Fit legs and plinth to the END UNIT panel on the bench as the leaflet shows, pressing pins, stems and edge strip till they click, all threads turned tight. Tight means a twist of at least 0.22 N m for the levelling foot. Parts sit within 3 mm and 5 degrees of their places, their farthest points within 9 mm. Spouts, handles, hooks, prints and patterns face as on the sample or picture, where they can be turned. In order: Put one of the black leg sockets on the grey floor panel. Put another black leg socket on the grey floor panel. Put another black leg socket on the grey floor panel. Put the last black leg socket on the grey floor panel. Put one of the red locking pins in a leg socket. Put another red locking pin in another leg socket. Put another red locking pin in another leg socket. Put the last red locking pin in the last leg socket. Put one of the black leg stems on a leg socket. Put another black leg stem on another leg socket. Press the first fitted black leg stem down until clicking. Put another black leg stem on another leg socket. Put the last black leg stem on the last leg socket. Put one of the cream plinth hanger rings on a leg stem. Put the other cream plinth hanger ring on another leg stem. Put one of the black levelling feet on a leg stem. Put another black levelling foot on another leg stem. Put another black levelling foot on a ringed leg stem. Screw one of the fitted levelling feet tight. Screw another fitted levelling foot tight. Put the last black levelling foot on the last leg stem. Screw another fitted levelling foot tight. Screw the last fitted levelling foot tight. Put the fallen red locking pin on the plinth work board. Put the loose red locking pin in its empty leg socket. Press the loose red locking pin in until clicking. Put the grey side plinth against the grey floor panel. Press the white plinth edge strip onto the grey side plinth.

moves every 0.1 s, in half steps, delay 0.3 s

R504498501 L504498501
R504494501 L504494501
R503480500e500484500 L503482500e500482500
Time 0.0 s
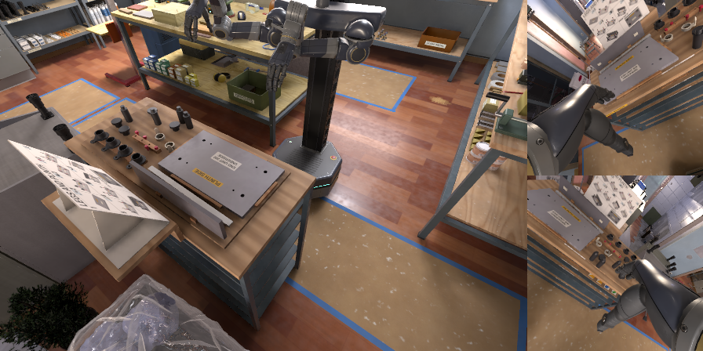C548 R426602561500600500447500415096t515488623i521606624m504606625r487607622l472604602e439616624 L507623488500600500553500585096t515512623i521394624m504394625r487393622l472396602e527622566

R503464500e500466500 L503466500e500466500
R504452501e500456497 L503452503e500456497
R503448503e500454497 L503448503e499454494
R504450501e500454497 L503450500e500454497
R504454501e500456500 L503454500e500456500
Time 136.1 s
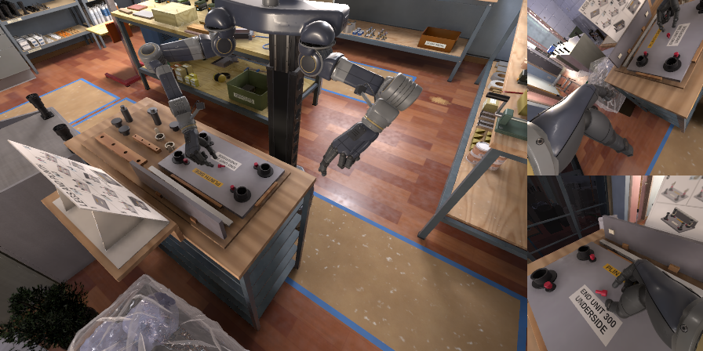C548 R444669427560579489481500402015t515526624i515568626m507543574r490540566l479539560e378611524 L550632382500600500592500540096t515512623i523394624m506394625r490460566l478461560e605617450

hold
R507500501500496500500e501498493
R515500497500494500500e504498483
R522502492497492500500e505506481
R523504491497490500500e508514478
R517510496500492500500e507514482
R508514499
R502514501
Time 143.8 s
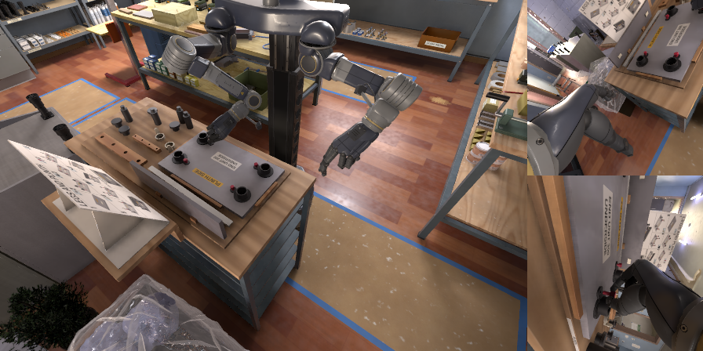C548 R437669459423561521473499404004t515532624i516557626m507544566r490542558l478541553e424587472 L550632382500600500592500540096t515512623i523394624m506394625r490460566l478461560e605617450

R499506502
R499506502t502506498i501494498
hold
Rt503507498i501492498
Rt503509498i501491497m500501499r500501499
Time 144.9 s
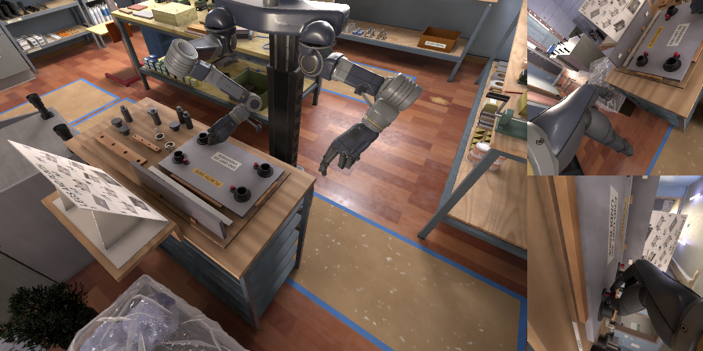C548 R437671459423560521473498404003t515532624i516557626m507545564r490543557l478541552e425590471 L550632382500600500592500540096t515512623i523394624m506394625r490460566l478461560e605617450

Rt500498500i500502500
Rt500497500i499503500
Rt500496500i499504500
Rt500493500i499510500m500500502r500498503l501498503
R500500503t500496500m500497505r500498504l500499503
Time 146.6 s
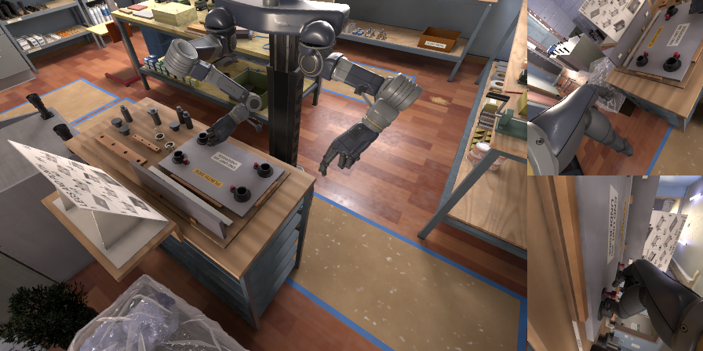C548 R437671459423560521473498404016t515525624i515569626m506543573r490540566l479539560e425590471 L550632382500600500592500540096t515512623i523394624m506394625r490460566l478461560e605617450

R496478505496496486500
R495484503494496476500
R495486503493494471500
R493486505491492467500
R495486506491492467500
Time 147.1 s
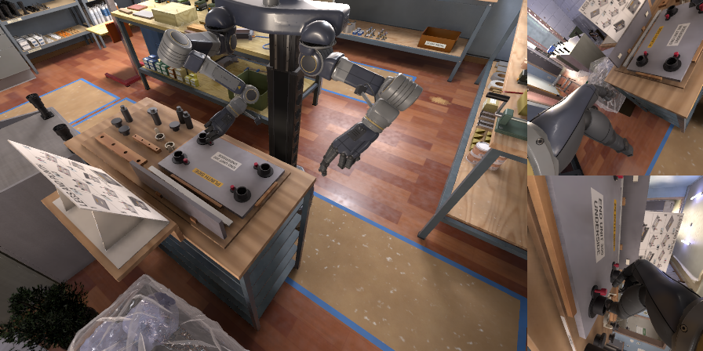C548 R437665459428567518475498403016t515525624i515569626m506543574r490540566l479539560e421583474 L550632382500600500592500540096t515512623i523394624m506394625r490460566l478461560e605617450

R494486508491494467500
R493486505491494467500e422500575
R493486505491492467500e421508585
R492488506491492467500e423516595
R492488506491492467500e428530602
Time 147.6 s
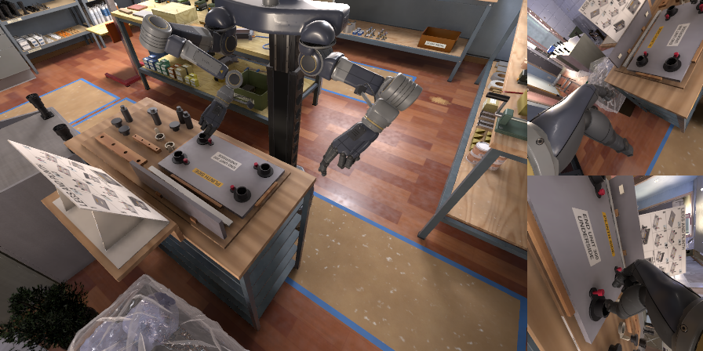C548 R437662459451587508480498402016t515525624i515569626m506543574r490540566l479539560e403576488 L550632382500600500592500540096t515512623i523394624m506394625r490460566l478461560e605617450

R492488506491492467500e432544610
R492488506491492467500e444550614
R493488505492494470500e458540606
R495490503492496472500e478524589
R495492503495496481500e489512563
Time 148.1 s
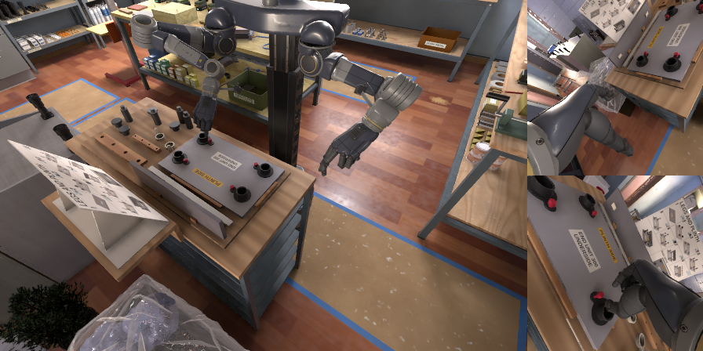C548 R436659460480598498487496401016t515525624i515569626m506543574r490540566l479539560e383582515 L550632382500600500592500540096t515512623i523394624m506394625r490460566l478461560e605617450

R497494503496496489500e494508539
R499498502
hold
hold
hold
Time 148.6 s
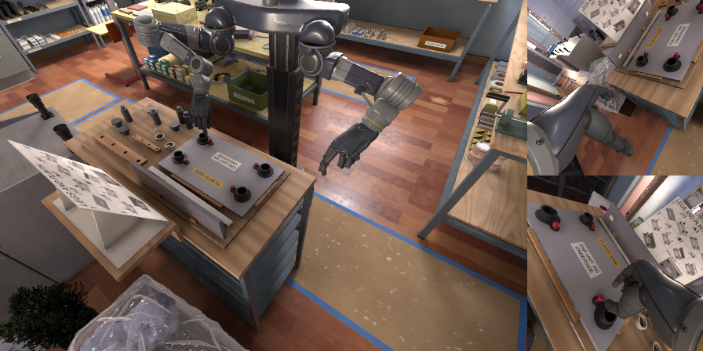C548 R436657460499600492490492401016t515525624i515569626m506543574r490540566l479539560e377589536 L550632382500600500592500540096t515512623i523394624m506394625r490460566l478461560e605617450

hold
hold
R500500503
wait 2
R500500503
Rt500496501i500505501m500500505
Rt500485502i500517501m499504521
Rt500472501i503525500m498525542
Rt501469498i507528498m497549544
Rt501477497i506518498m501552527
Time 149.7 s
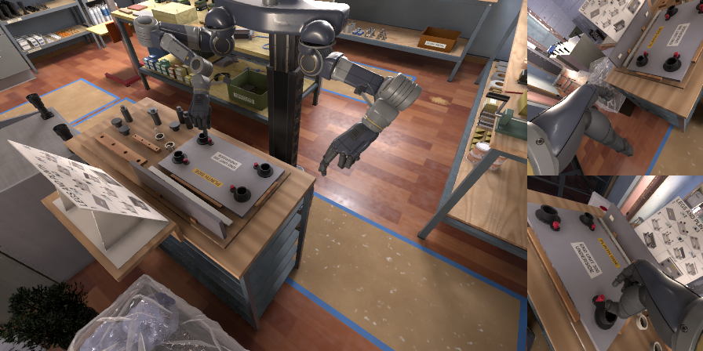C548 R436658460499600493490492401020t515523625i515573627m506543577r490540566l479539560e377589536 L550632382500600500592500540096t515512623i523394624m506394625r490460566l478461560e605617450

Ri505510498m502539508
Rt500496499m502519500
Rm501508499
R500500503t499506502i501496501m500496500
R500508503t500513501i501488501m500488500
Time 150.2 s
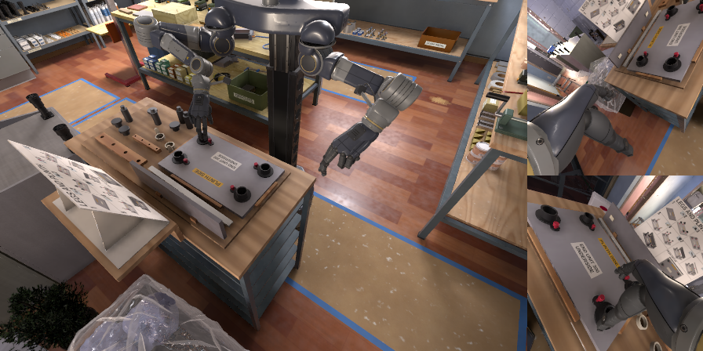C548 R436658460499600493490492401096t516488623i523604625m506602626r490540566l479539560e377589536 L550632382500600500592500540096t515512623i523394624m506394625r490460566l478461560e605617450

R500516503501500498500t500511501i500487501m500488500
R500520503t500511500i500490500m500489500
R500522503t500510500i500490500m500488500
R499516502t500511500i500490500m500488500
R499510502t500510500i500491500m500488500
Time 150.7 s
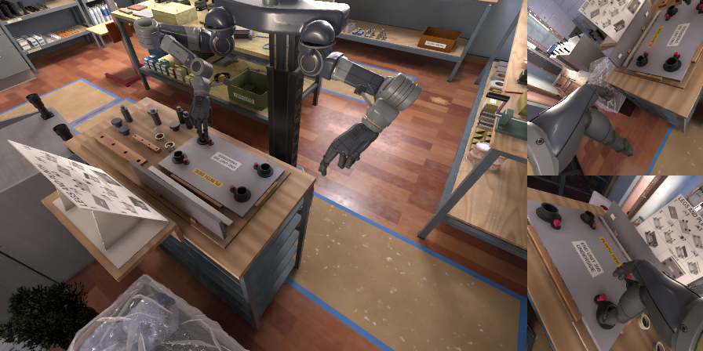C548 R436660460499600493490493401078t515500625i524592626m506593625r490540566l479539560e377591536 L550632382500600500592500540096t515512623i523394624m506394625r490460566l478461560e605617450

R500506503t500510500i500490500m500488500
R500504503t500509500i500488500m500488500
Rt500509500i500487500m500495500
Rt500510500i500493500m500494500
Rt500502499i500497499m500497499
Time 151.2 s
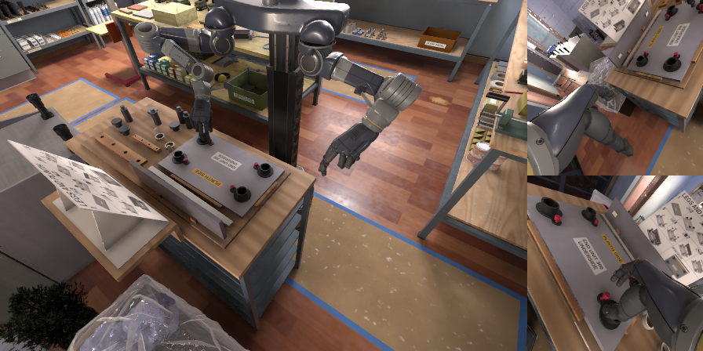C548 R436664460499600493490493401045t515516625i524577626m506574626r490540566l479539560e376595535 L550632382500600500592500540096t515512623i523394624m506394625r490460566l478461560e605617450

Rt500506498i500495498m500493498r500501499l500500498
Rt500501500i500498500m500499500r500500501l500500499
Rt500506499i500497500m500499500r500500499
Rt501509498i499497499m500498499r500500497l500501498
Rt500500501i500502500m500501500r500500501l500500501
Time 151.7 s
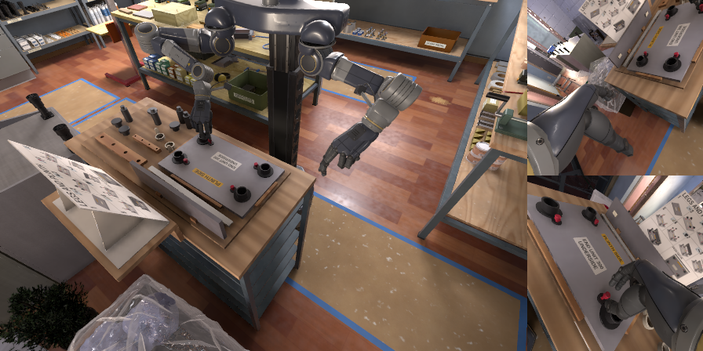C548 R436664460499600493490493401024t515526624i524565625m506565624r490540565l479539559e376595535 L550632382500600500592500540096t515512623i523394624m506394625r490460566l478461560e605617450

hold
Rr500500502
Rt500499500
hold
hold
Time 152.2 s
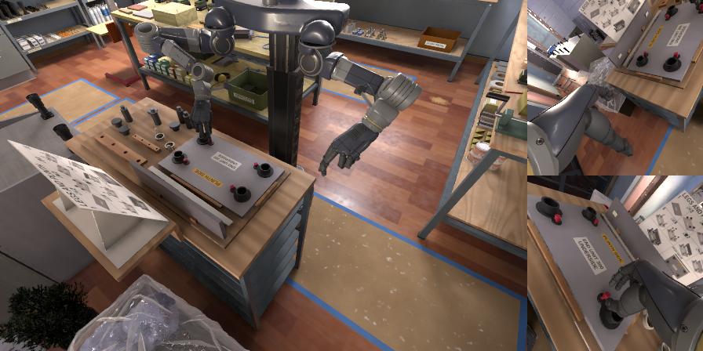C548 R436664460499600493490493401024t515527625i524566625m506566625r490540566l479539559e376595535 L550632382500600500592500540096t515512623i523394624m506394625r490460566l478461560e605617450

R499506502503500500500
R499512502506500499500
R500516503506500499500e503500487
R502518501504500501500e500500484
R500516500
R499514502
R500510503
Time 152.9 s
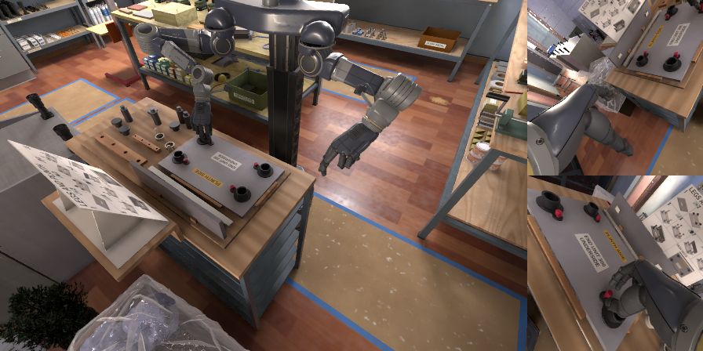C548 R436667460499600497490497401024t515528624i524566625m506566625r490540566l479539559e376595533 L550632382500600500592500540096t515512623i523394624m506394625r490460566l478461560e605617450

R500502503
hold
Rt500504500i500496500m500497500
Rt500505500m500496500
Rt500505500i500495500
Rt500504500i500495500m500496500
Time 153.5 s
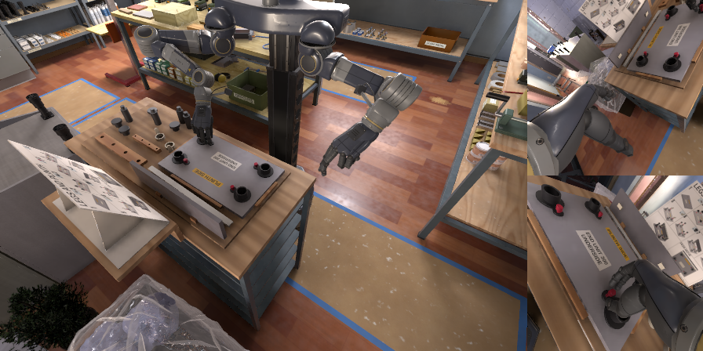C548 R436669460499600498490497401024t515528624i524566625m506566625r490540566l479539559e376597532 L550632382500600500592500540096t515512623i523394624m506394625r490460566l478461560e605617450

Rt500504500i500495500m500496500
Rt500504500i500495500m500496500
Rt500505500i500495500m500496500
Rt500499500i500500499m500496501
Rt500507498i499497499m500498499
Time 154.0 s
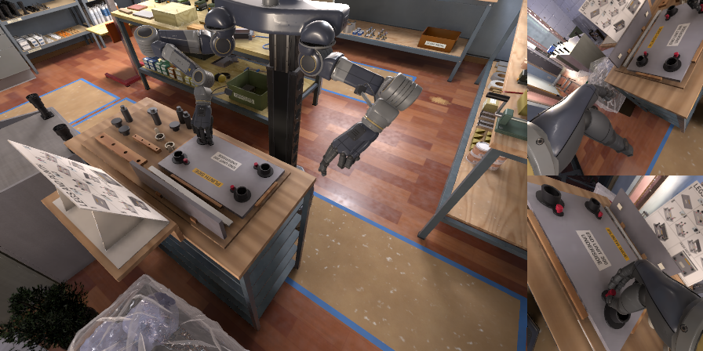C548 R436669460499600498490497401011t515534624i524559625m506561625r490540566l479539559e376597532 L550632382500600500592500540096t515512623i523394624m506394625r490460566l478461560e605617450

Rt501514495i498494498m500496497r500500497l500500498
Rm500497497l501500497
Rt501512496m500496498r500500497
Ri499493497m500494497r500500497l501501497
hold
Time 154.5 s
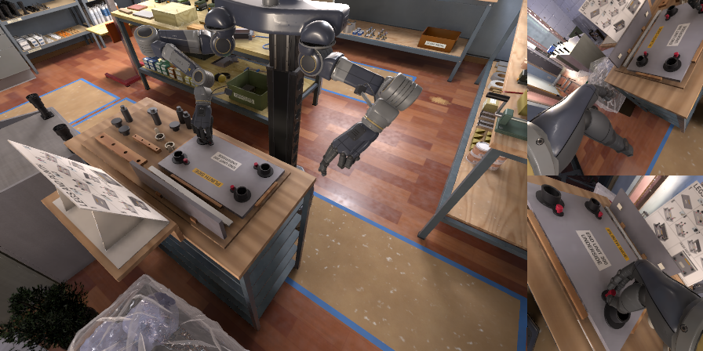C548 R436669460499600498490497401007t515536624i524557626m506558625r490540565l478539559e376597532 L550632382500600500592500540096t515512623i523394624m506394625r490460566l478461560e605617450

Rm500494498r500500497l500500498
Rt501512496r500500497l500500498
hold
Rr499501497l500501498
R499498502
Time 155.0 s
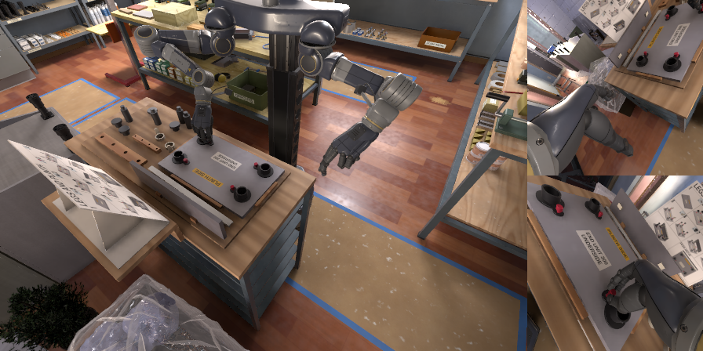C548 R436669460499600498490497401006t515536624i524557625m506558625r491540561l479540555e376597532 L550632382500600500592500540096t515512623i523394624m506394625r490460566l478461560e605617450

hold
Rr500501499l500501499
hold
hold
R500500503496500499500t502516495i498492498m499493497r500502499
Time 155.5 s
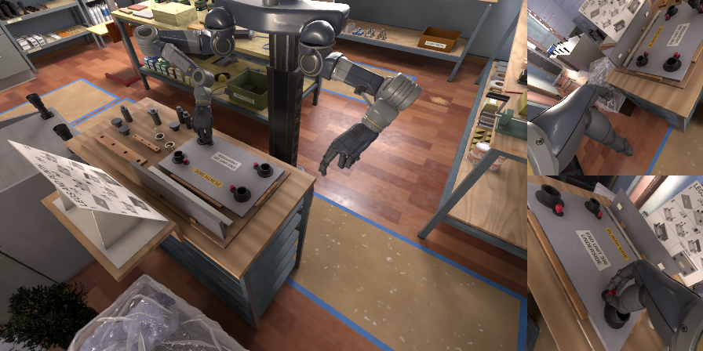C548 R436669460499600498490497401006t515536624i524557625m506558625r490541557l479541552e376597532 L550632382500600500592500540096t515512623i523394624m506394625r490460566l478461560e605617450

R499498504493500499500t502517494i498491497m499492496
R499498504492500501500
R499498504492502501500
R499498504494502501500
R500500503497500500500
hold
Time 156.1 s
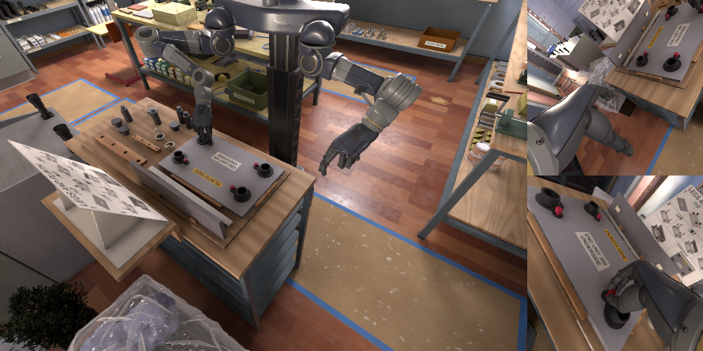C548 R436669460499600493490493401006t515537624i524557626m506558625r490543556l478542551e376599534 L550632382500600500592500540096t515512623i523394624m506394625r490460566l478461560e605617450

R500500503
hold
R499504502
R499510502
R497514503t501518494
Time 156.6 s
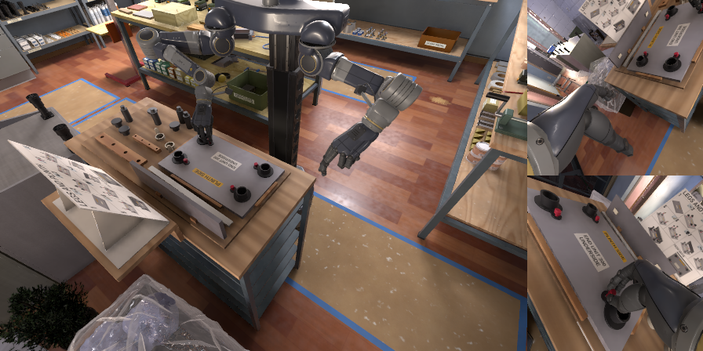C548 R436669460499600491490491401005t515537624i524557625m506558625r490543556l478542551e376601535 L550632382500600500592500540096t515512623i523394624m506394625r490460566l478461560e605617450

R496516505t502520492i498490496m500492496
R495520503t502522491i498488496m500491497
R494520501t502523490i497488495m500491496
hold
Rm500490495
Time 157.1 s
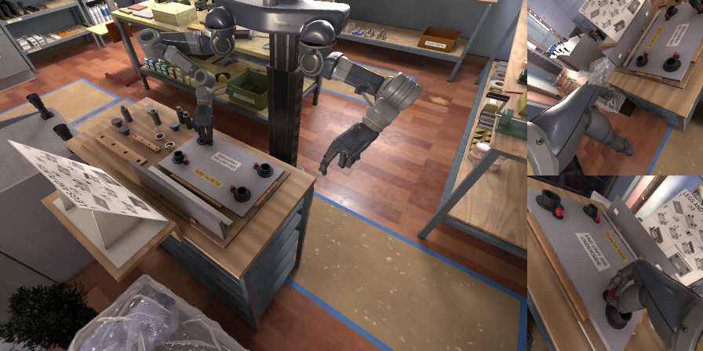C548 R436670461499600490490490401005t516537624i524556625m506557624r490543556l478542551e376602536 L551632382500600500592500540096t515512623i523394624m506394625r490460566l478461560e605617450

hold
hold
R497502500
R497498500t501516494i498490496m500492496
R499496502t500506498i499497499m500497499
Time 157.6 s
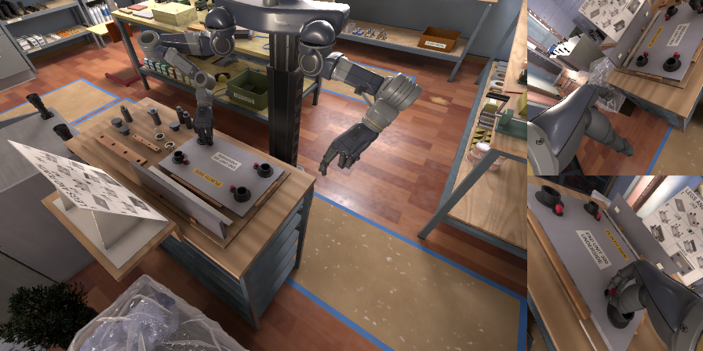C548 R436672461499600490490490401005t516538624i524557625m506558625r490543556l478542551e376604536 L550632382500600500592500540096t515512623i523394624m506394625r490460566l478461560e605617450

R500494500t500499500i500501500m500501500
R500494500t500498500i500502500m500502500
Rt500498500i500503500m500503500
R500496503t500497500i500504500m500504500
Rt500495500i500505500m500505500r500498504l500499501
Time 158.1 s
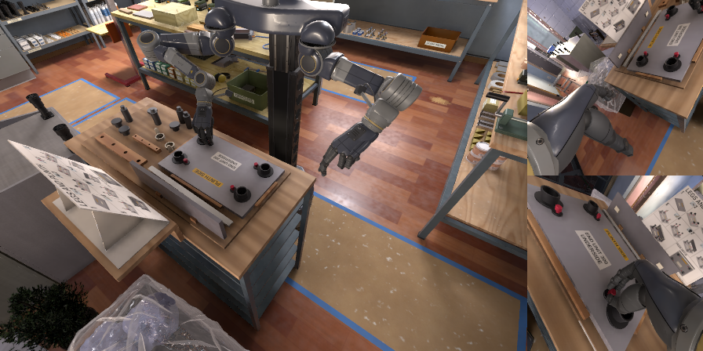C548 R436671460499600491490491401008t516535624i524558626m506559625r490543556l478542551e376603536 L550632382500600500592500540096t515512623i523394624m506394625r490460566l478461560e605617450

Rt499496500m500502500l500498505e501524508
Rm500501500r500498507l500499504e500552521
Rr500500504e504566527
Rr500500504l501500502e509572526
Rl500500502e514572524
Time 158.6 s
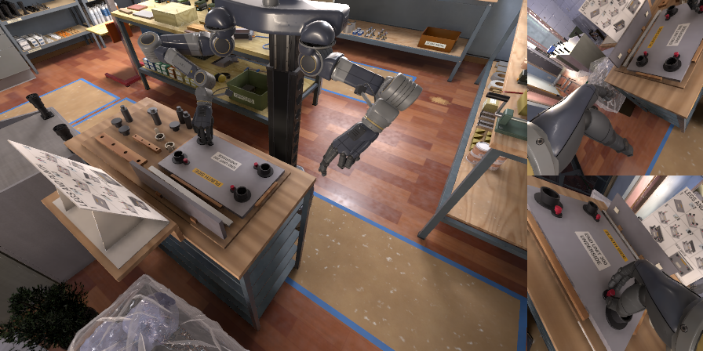C548 R436671460499600491490491401019t515530624i524564626m506564625r490541560l478540554e376605536 L550632382500600500592500540096t515512623i523394624m506394625r490460566l478461560e605617450

Rr500500502l500500502e518572523
Rr500500502l500500502e523574522
Re527572520
R500494503t500491500i500508500m500509500r500499501e521550512
R499482502t500487500i500512500m500512500e507516498
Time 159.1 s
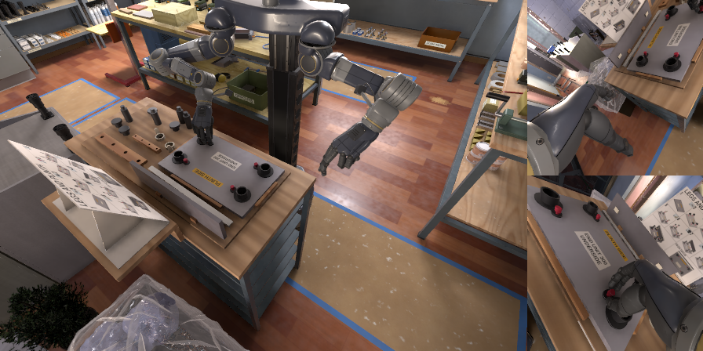C548 R436671460499600491490491401020t515530624i524565626m506564625r490541565l478540558e379624543 L550632382500600500592500540096t515512623i523394624m506394625r490460566l478461560e605617450

R496470505500498500500l501499501
R491460508500496500500m500505500
R481462513500496500500
R471474520500494500500
R460482526500488500500
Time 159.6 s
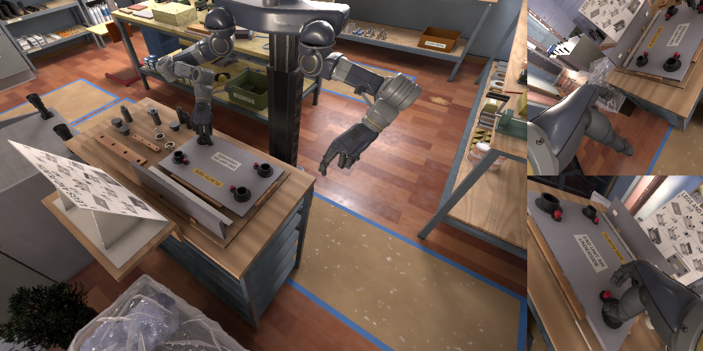C548 R435666461499600491491491401043t515518624i524576626m506575625r490540566l479539559e382633546 L550632382500600500592500540096t515512623i523394624m506394625r490460566l478461560e605617450

R452480530503482500500
R440476538503476500500
R426472545503472500500
R418470549503472500500
R416470550503472500500
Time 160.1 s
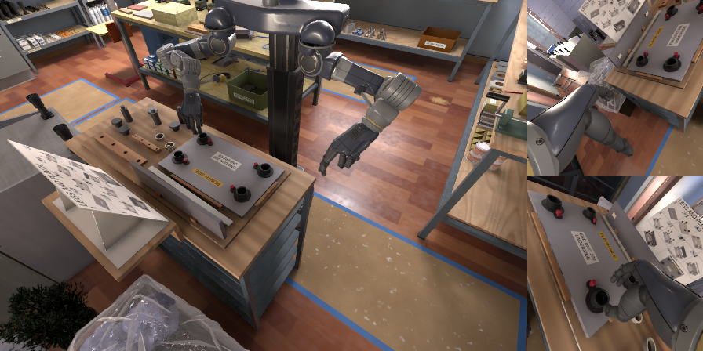C548 R425659467500600492502492400045t515517624i524577626m506576625r490540566l479539560e381625560 L550632382500600500592500540096t515512623i523394624m506394625r490460566l478461560e605617450

R416474550503470500500
R416480550503468500500
R416488550504468501500
R415492552503468503500e503500505
R415496552503468503500e497496497
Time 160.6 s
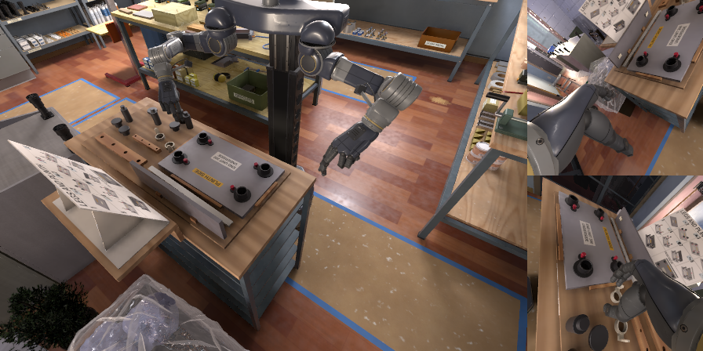C548 R402652480501600495528495404045t515517624i524577626m506576625r490540566l479539560e390617582 L550632382500600500592500540096t515512623i523394624m506394625r490460566l478461560e605617450

R415500552503468503500e491492489
R418504551503470503500e487490484
R422508547503472503500e486490483
R435510540503478503500e484490479
R454510530503484503500e487490484
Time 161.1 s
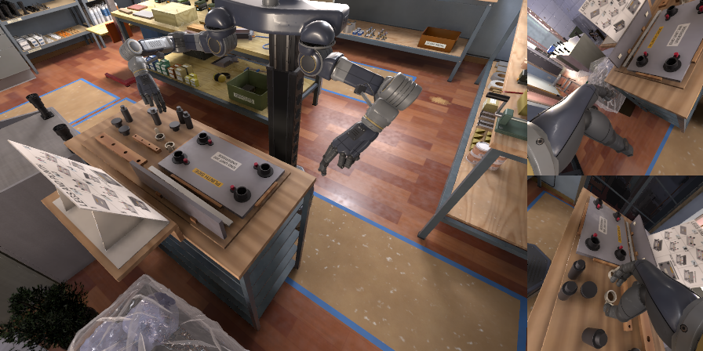C548 R378650494501600498555497417045t515517624i524577626m506576625r490540566l479539560e391618583 L550632382500600500592500540096t515512623i523394624m506394625r490460566l478461560e605617450

R471506520502488501500
R483504512502492501500
R489502507
R495502506
R499500504
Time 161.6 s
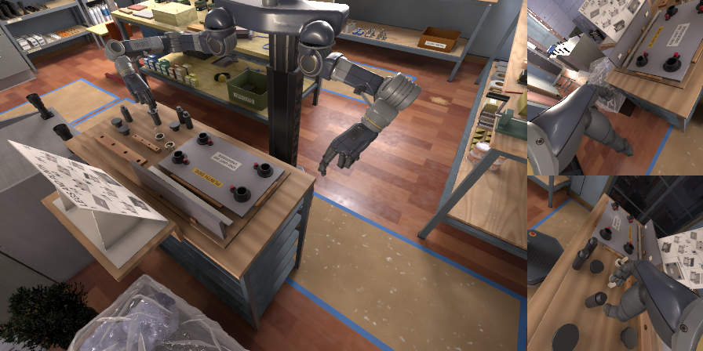C548 R364653502501600499569499427045t515517624i524577626m506576625r490540566l479539560e388616579 L550632382500600500592500540096t515512623i523394624m506394625r490460566l478461560e605617450

hold
hold
R500500500500498500500
R502500501
R506510505
R509520511
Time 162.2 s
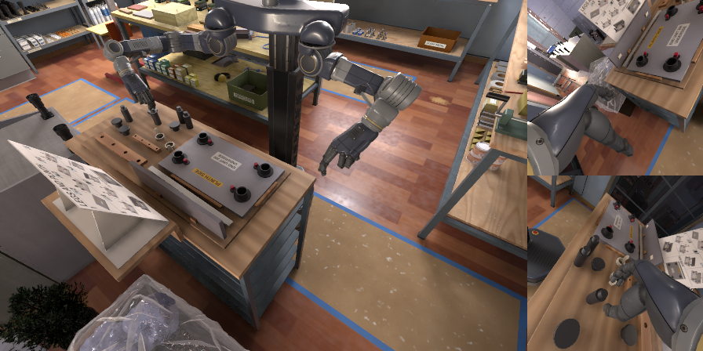C548 R363653503500600500569500428045t515517624i524577626m506576625r490540566l479539560e387616579 L550632382500600500592500540096t515512623i523394624m506394625r490460566l478461560e605617450

R508528509
R505532507
R503534503
R502532501t500505500i499495500m500496500e504510501
R500528503i499494500m500495500
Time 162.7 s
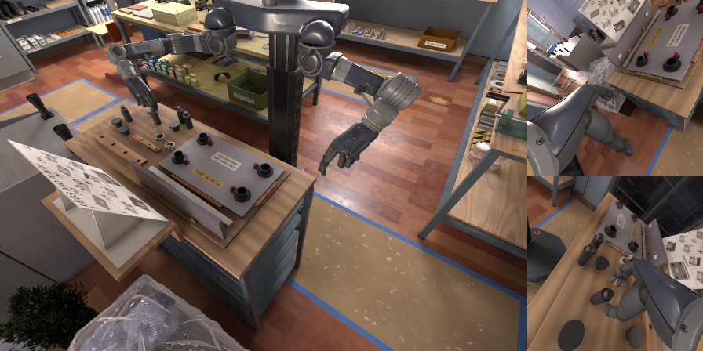C548 R364658504500600500570500428045t515517624i524577626m506576625r490540566l479539560e388618580 L550632382500600500592500540096t515512623i523394624m506394625r490460566l478461560e605617450

R500522503t500505500i500494500
R502512501t500504500i500494500m500495500
Rt500503500i500494500m500495500
Rt500503500i500494500m500495500
Rt500504500i500494499m500495500
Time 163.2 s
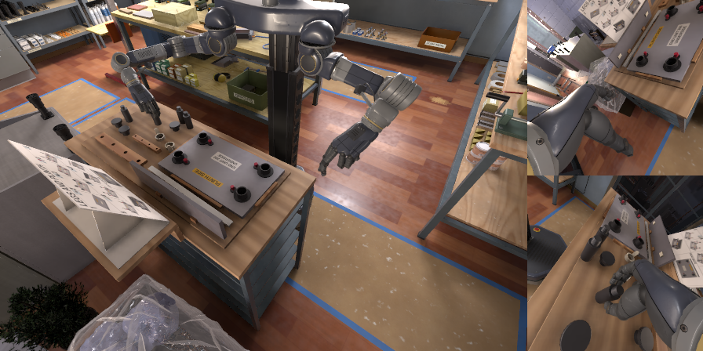C548 R364666504500600500570500428034t515522624i524570626m506572625r490540566l479539560e390622580 L550632382500600500592500540096t515512623i523394624m506394625r490460566l478461560e605617450

Rt500499500i500499499m500495500
Rm500495500
Rt502517496i499491498m500494498r500500499l500500499
Rt503535488i498483495m499488494r500500497l500500497
Rt503535488m499488494
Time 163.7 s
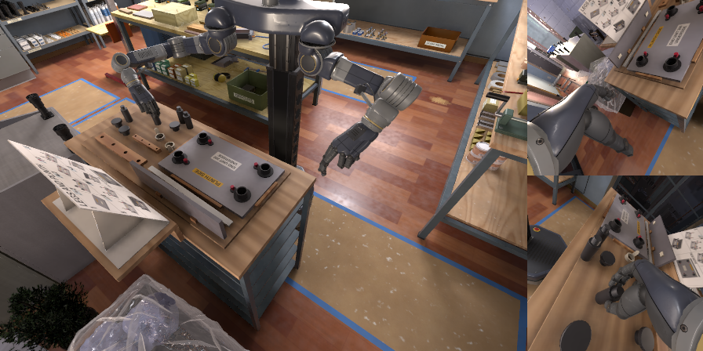C548 R364666504500600500570500428027t515522625i524565625m506565625r490540566l479539560e390622580 L550632382500600500592500540096t515512623i523394624m506394625r490460566l478461560e605617450

Ri497482494m499486493r500500497l501500497
Rm500485493r500500497
Rt505532488r500500497l501501498
Rr500500497l500500498
R500488503
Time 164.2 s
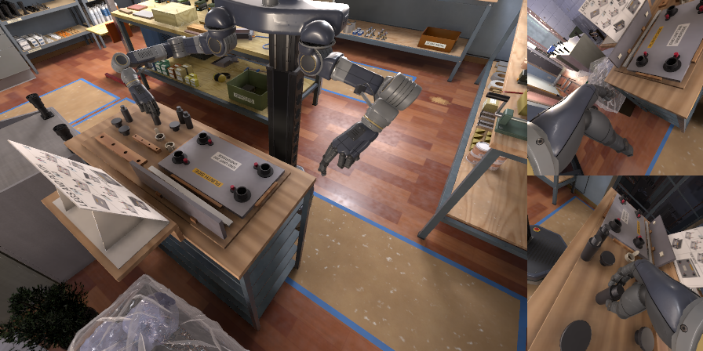C548 R364666504500600500570500428023t514526624i525563625m506564625r490540563l479539556e390622580 L550632382500600500592500540096t515512623i523394624m506394625r490460566l478461560e605617450

R502474501r500500497l500500498
R505460497
R510450488
R524450468500502500500r499501499l500501499e486476488
R539454447500504500500e484476484
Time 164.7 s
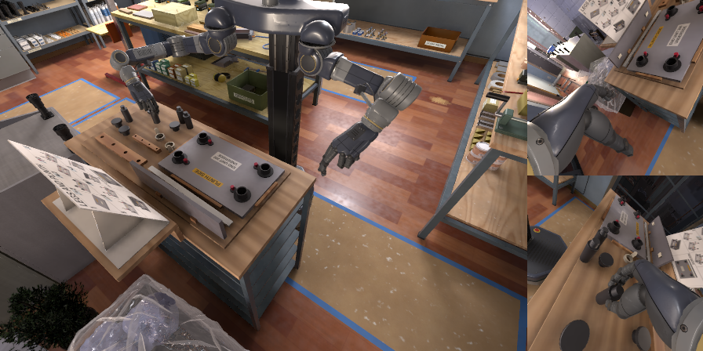C548 R364662504500600500570500428023t514526624i525563626m507564625r491540559l479539553e389621580 L550632382500600500592500540096t515512623i523394624m506394625r490460566l478461560e605617450

R551464430500506500500e481482473
R557474422500506500500t506533487i496482493r500502499l500501499e478488464
R559484419500506500500e478494458
R561492418499506502500t506535486i496481493l500501499e477494450
R561496418497506500500t505537485i497479492m499484493r500501499e478494448
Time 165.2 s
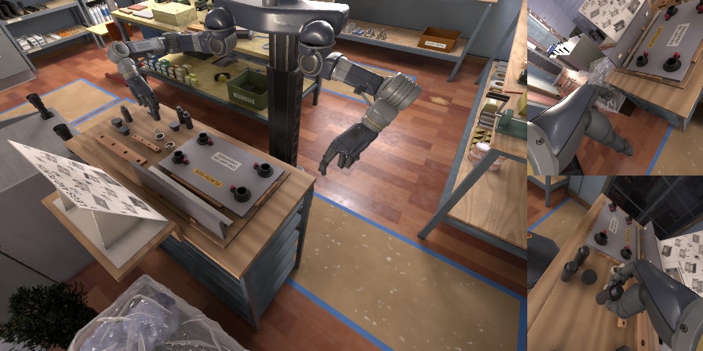C548 R374651491500600500567500426023t514526624i525563626m507564625r490540557l479541552e386616576 L550632382500600500592500540096t515512623i523394624m506394625r490460566l478461560e605617450

R559496419498506499500t506539483i497478491m499483492e479494444
R559496419500506500500t506542480i496476490m498481491e480492436
R559496419499506502500t507544478i495475489m498480490e482488431
R559496419497506500500e485486428
R559496419498506499500t505543479e489484420
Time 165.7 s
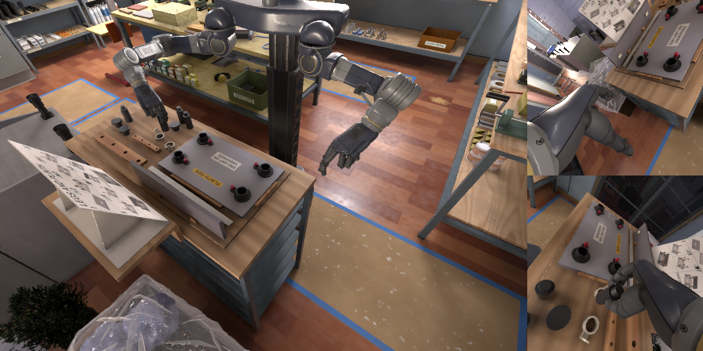C548 R390649467500600500563500422023t515526624i524563626m507564625r490542556l478542551e379613562 L550632382500600500592500540096t515512623i523394624m506394625r490460566l478461560e605617450

R559502419500506500500e493488421
R558508421497506500500t500543479i502473489m501483491e500490416
R551514430497506500500e503494427
R542518444t499543479i498474489
R528520461500504500500i490482492m498479490
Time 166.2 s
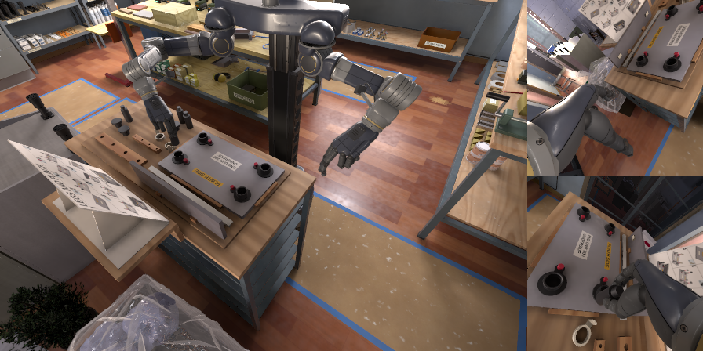C548 R407649444500600501559501419022t520526624i518564626m505562625r490543556l478542551e376609541 L550632382500600500592500540096t515512623i523394624m506394625r490460566l478461560e605617450

R518522479t509542480m497477489
R508522491t513541480m496475488
R501520498t516541480i493481491
R499518502497500500500
R497516503
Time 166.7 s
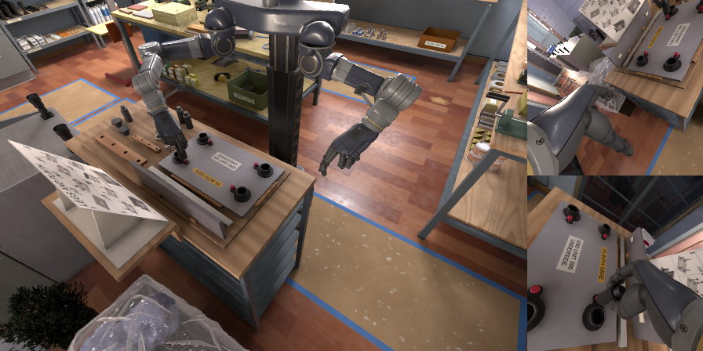C548 R415655432500600501556501417020t507528623i527559625m509567626r490543556l478542551e377609526 L550632382500600500592500540096t515512623i523394624m506394625r490460566l478461560e605617450

R496520505t516542479i495479490
R497528503
R496532502t511542480i495480491m496477489
R496536505
hold
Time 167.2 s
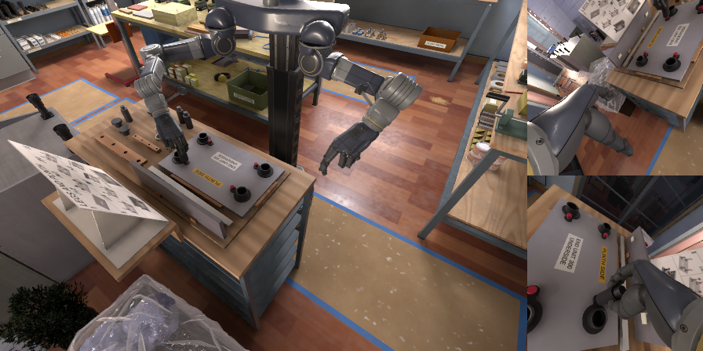C548 R416657431500600499556499417020t510528623i527560625m509566625r490543556l478542551e377612526 L551632383500600500592500540096t515512623i523394624m506394625r490460566l478461560e605617450

R496528505
hold
hold
R498516506e500498500
R499504507e500490497
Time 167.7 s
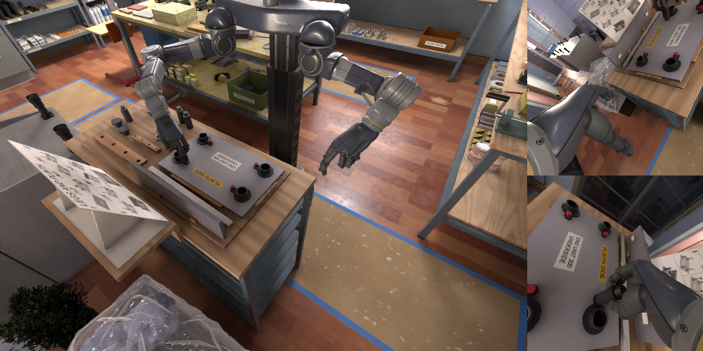C548 R415658431500600498556499417019t508529623i528558624m508567625r490543556l478542551e378613526 L550632383500600500592500540096t515512623i523394624m506394625r490460566l478461560e605617450

R499492504
R501480506
R505464512
R513458522
R526472540e495480522
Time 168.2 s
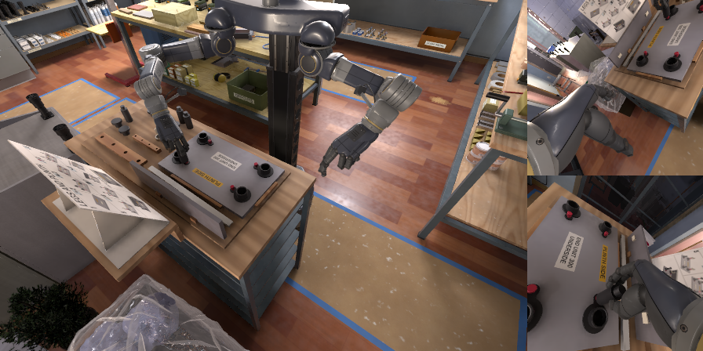C548 R415657431500600500556500417019t508529623i529558624m508567626r490543556l478542551e377611526 L550633382500600501592500540096t515512623i523394624m506394625r490460566l478461560e605617450

R538490558e495486535
R549500572e494494547
R555500580e497492547
R555502580e500496544
R551506574e501498540
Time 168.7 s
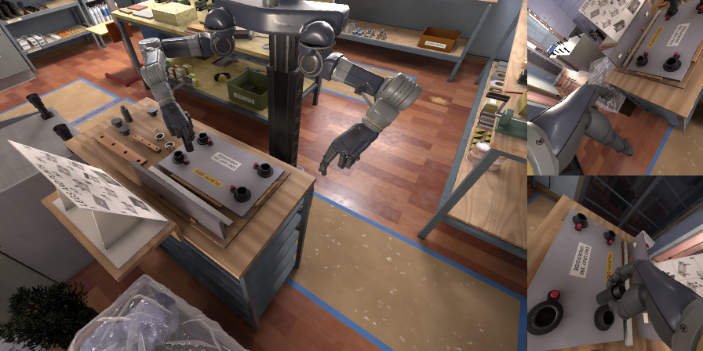C548 R422651441499600499556500417019t508529623i529558624m508567626r490543556l478542551e376607532 L550632382500600500592500540096t515512623i523394624m506394625r490460566l478461560e605617450

R537514552e501504527
R521520531e501508514
R508522515e502508504
R503520505
R500518503
